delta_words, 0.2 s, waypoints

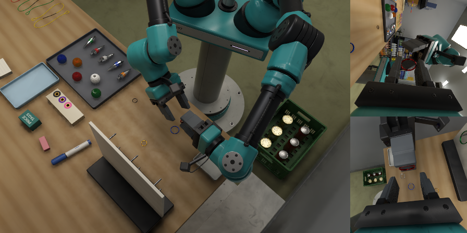R 39 808 459, 48 71 -52, -73 0 -68, 51. L 69 805 423, -68 3 73, -2 -100 2, 34. Camera 972, 4 88 48, 100 -4 0

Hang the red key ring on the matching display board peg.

R right 0 tipaway 0 L right 2 up 2 tipaway 1 tipleft 1 close 34
